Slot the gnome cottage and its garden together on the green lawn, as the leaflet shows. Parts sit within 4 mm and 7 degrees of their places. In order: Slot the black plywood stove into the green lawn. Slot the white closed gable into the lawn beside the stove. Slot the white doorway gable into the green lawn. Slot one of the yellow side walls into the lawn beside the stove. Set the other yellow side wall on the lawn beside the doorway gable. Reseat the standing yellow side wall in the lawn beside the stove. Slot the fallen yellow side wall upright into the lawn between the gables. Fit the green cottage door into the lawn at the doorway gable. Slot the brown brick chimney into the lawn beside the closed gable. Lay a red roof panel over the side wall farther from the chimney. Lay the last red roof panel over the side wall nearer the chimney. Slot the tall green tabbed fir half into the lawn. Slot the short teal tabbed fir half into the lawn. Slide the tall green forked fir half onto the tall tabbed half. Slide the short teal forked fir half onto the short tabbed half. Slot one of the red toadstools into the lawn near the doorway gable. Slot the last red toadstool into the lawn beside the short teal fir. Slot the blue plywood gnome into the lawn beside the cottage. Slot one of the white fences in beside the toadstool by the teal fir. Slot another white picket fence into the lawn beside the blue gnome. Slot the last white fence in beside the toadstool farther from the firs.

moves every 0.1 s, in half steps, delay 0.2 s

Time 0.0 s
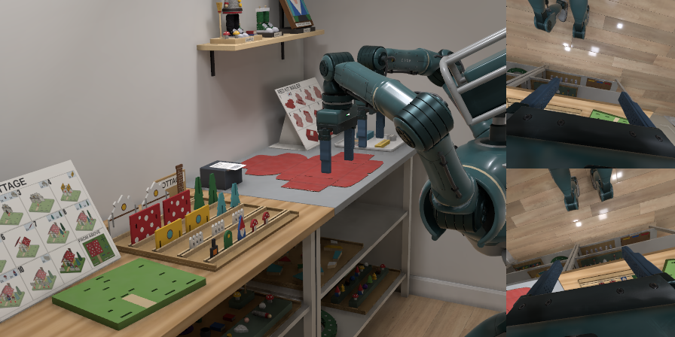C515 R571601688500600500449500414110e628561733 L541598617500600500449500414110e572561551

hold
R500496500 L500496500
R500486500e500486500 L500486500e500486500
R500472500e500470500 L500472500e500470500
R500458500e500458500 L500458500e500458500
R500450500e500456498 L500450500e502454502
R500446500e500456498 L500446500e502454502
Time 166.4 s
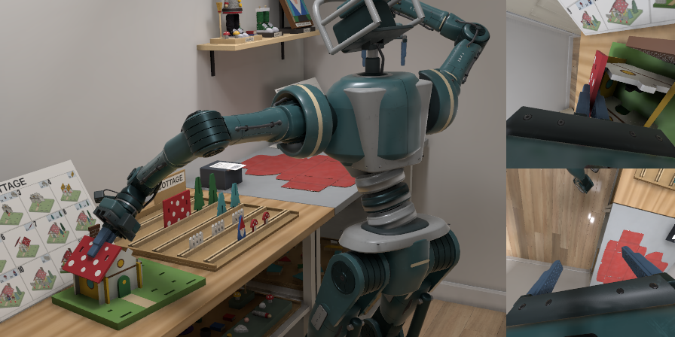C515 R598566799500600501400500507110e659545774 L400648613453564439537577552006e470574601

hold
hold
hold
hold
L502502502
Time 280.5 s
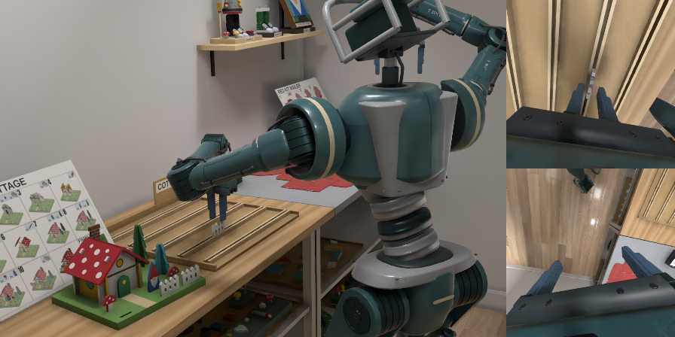C515 R600566748500600501400499507110e661545723 L464663713501600500588499452025e455611639

L498520500
L500514500
L500508500
hold
hold
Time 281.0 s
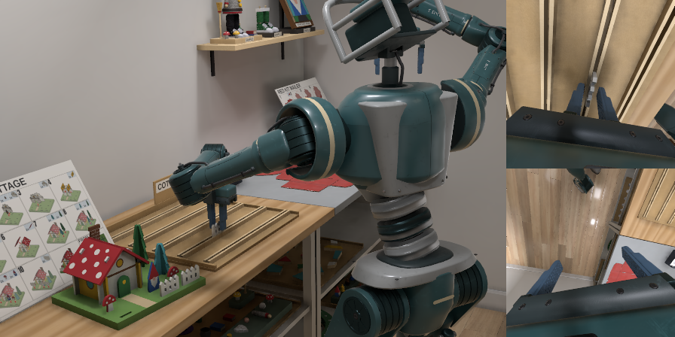C515 R600566748500600501400499507110e661545723 L464668713501600500588499452025e456613639

L500500500500500500475
hold
hold
hold
hold
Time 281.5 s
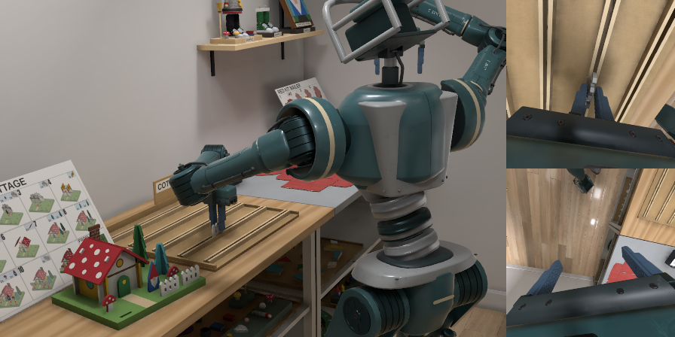C515 R600566748500600501400499507110e661545723 L464669713501600500588499452007e456613639

hold
L500496500
L500476498
L500458492
L500454467
L498460438
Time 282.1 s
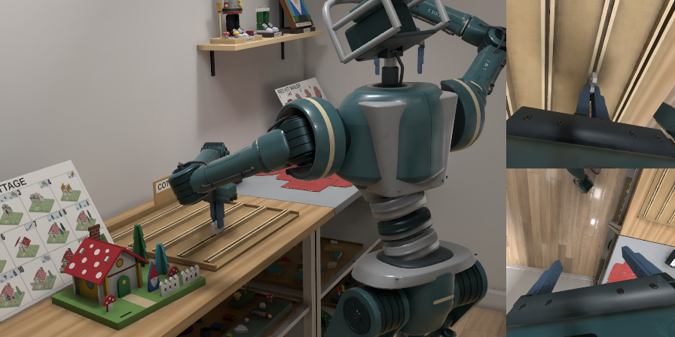C515 R600566748500600500400500507110e661545723 L464664712501600500588499452006e455611638

L495468411500502502500
L493474399
L494478393500502502500
L490480392502502502500
L486484391502504502500
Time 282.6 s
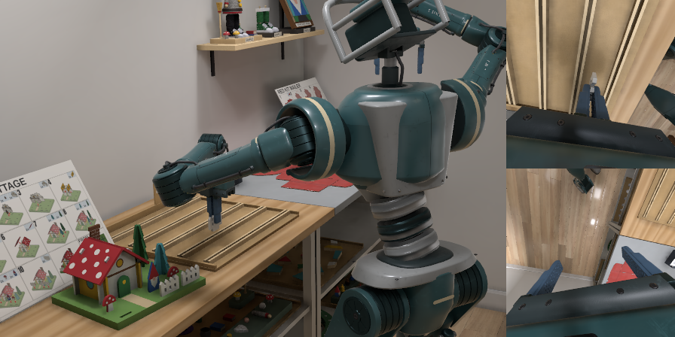C515 R600566748499600500400499507110e661545723 L463656690498600501587502451006e448607617

L482484393502504502500
L480486392502504502500
L476488393502504502500
L474490395502504502500
L469492396502504502500
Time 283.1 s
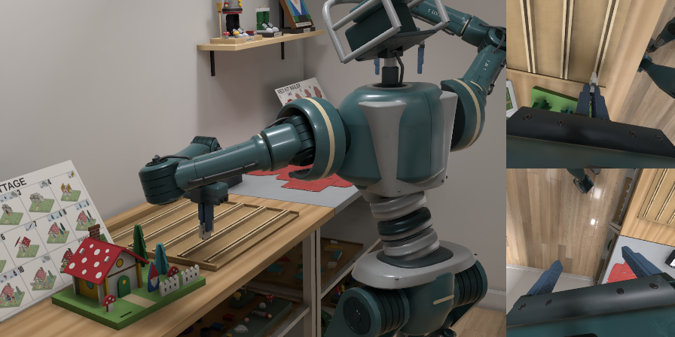C515 R600566748499600500400499507110e661545723 L459652662496600504585506448006e447594587

L465492395502502502500
L461494397501502504500
L457496398501504504500
L454496401e565420437
L448498400502502502500e565434447
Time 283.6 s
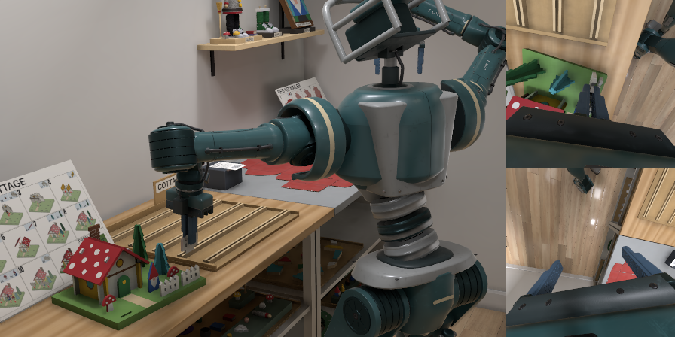C515 R600566748499600500400499507110e661545723 L450650636492600506583510445006e460569563

L447502404501504504500
L443506405501504504500
L441508407501504504500
L436512408502504502500
L436520412502504502500e522500482
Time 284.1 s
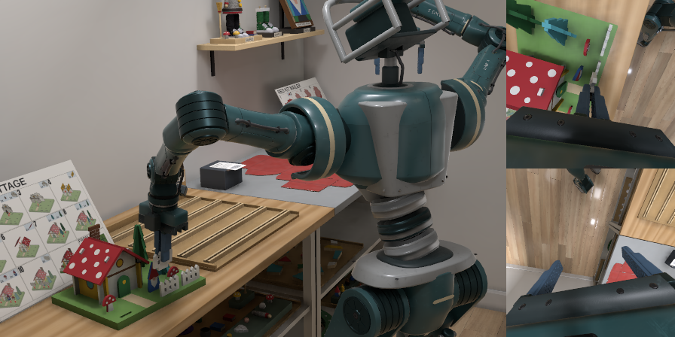C515 R600566748499600501400499507110e661545723 L436650610490599508581513443006e474556553

L438532419501502504500e509516487
L447542429501502504500
L464548452
L482548476
L495530495
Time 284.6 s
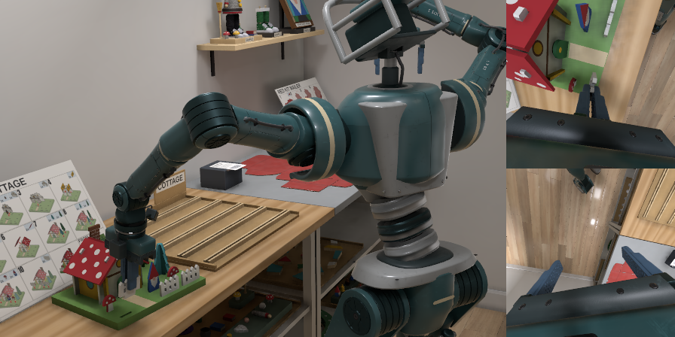C515 R600566748499600500400499507110e661545723 L422659591487599510580516442006e476559551

L500512500
hold
hold
L500500500
hold
L500504500
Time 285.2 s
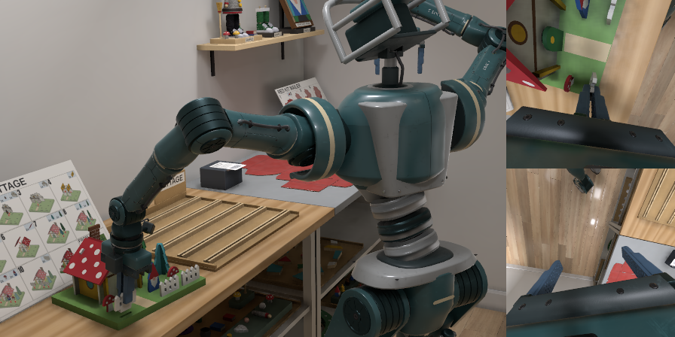C515 R600566748500600501400499507110e661545723 L421663590487599510580516442006e474560552

L500510500500502500500
L500514500
L500514500
L502510500
L502506500
L502504498
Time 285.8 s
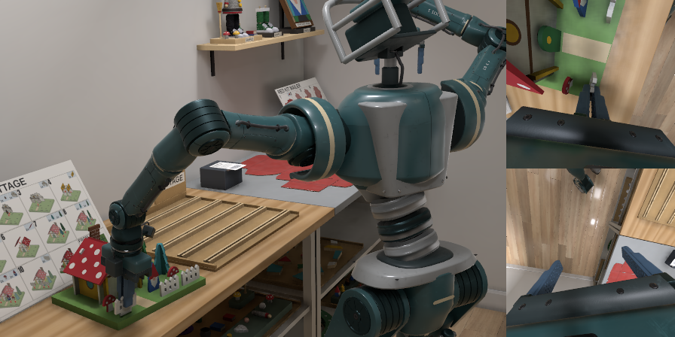C515 R600566748500600501400499507110e661545723 L421666590487599510579516441006e472561552

L504504499
L507502497498500498500
hold
L503502496498500498500
L501504496495500493500
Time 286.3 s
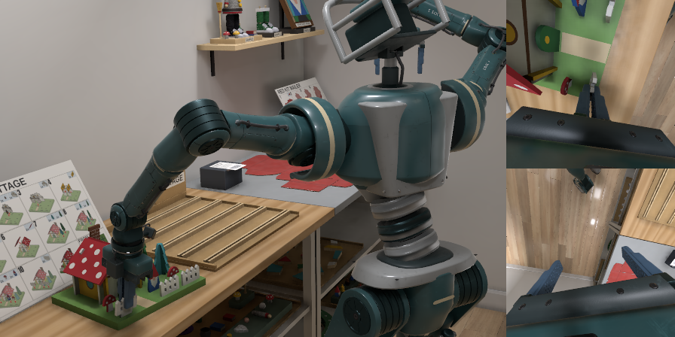C515 R600566748500600501400499507110e661545723 L421666590487599509579516441006e473561552

L500506498492500490500
L500508502490500488500
L500510502490500488500
L498516502489500486500
L498518502490500488500
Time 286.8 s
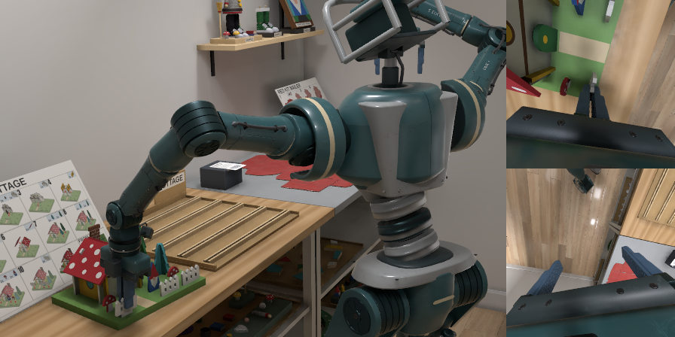C515 R600566748499600501400499507110e661545723 L421666590494600505580508441006e469563554

hold
hold
hold
hold
L500502500500500500510
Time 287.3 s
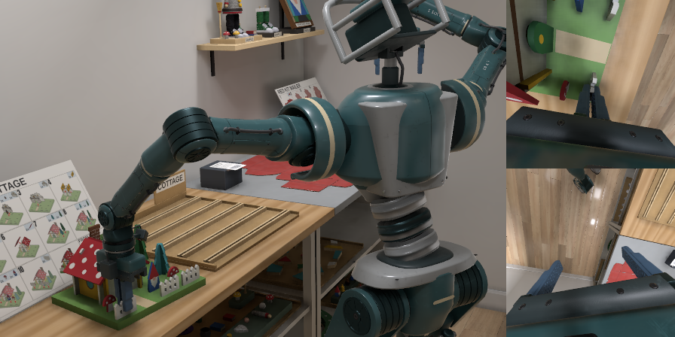C515 R600566748499600501400499507110e661545723 L421668590500600500580500441006e467565556

L500502500500500500508
hold
hold
L500484500
L500458500
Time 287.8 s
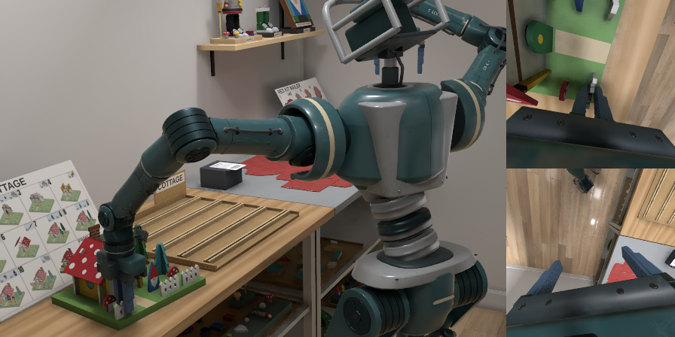C515 R600566748500600501400499507110e661545723 L421668590500600500580500441014e466565557

L495432495
L489416486
L482412476e533480478
L474416466
L469422459
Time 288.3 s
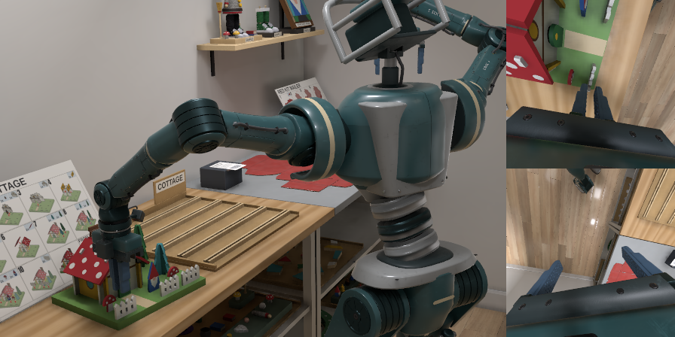C515 R600566748500600501400500507110e661545723 L419654588500600500580500440014e471560554

L466424457
L465430459
L469434461
L479454473
L491476486
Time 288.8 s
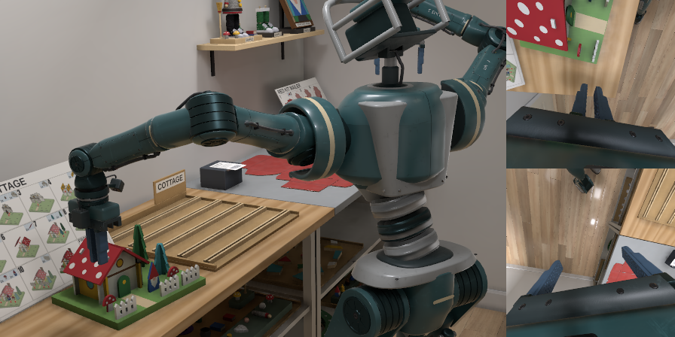C515 R600566748500600501400499507110e661545723 L412634578500600501580500440014e477557550

hold
hold
hold
hold
hold
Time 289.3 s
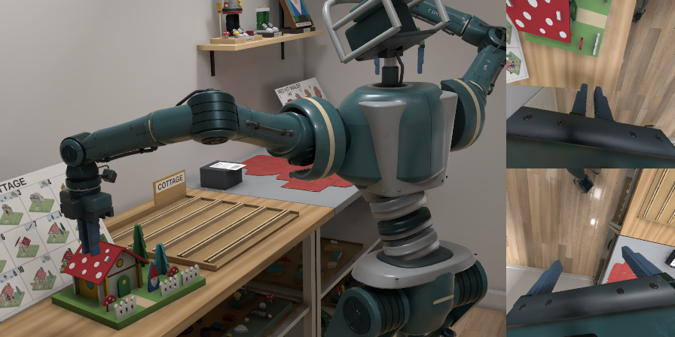C515 R600566748500600501400499507110e661545723 L410629575500600501580500440014e478556550

hold
hold
hold
hold
hold
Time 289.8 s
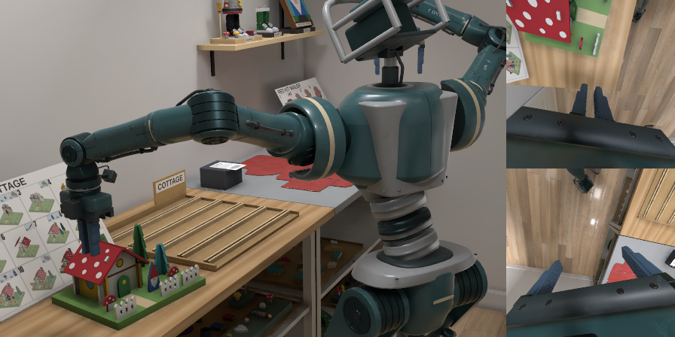C515 R600566748500600501400499507110e661545723 L410629576500600500580500440014e478556550

done
